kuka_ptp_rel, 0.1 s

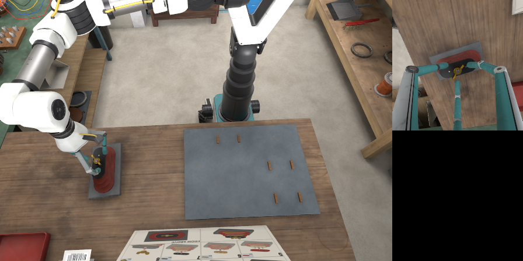R joints 84 84 -77 78 -92 93 -141, 475 -588 107, 0 1 -100, 71 -70 0, 56, tips 0 -34 199, 30 17 199, -30 17 199. Torso joints 305. Base. Camera 800 -266 822, -49 1 -87, 8 100 -3

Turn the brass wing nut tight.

PTP_REL {A1 0.00, A2 -0.06, A3 0.03, A4 -0.04, A5 -0.01, A6 0.03, A7 0.60}
GRIP(39.3)
SET_thumb({thumb_x 0.0, thumb_y 4.7, thumb_z 0.0})
SET_index({index_x -4.2, index_y -2.6, index_z 0.0})
SET_middle({middle_x 4.2, middle_y -2.6, middle_z 0.0})
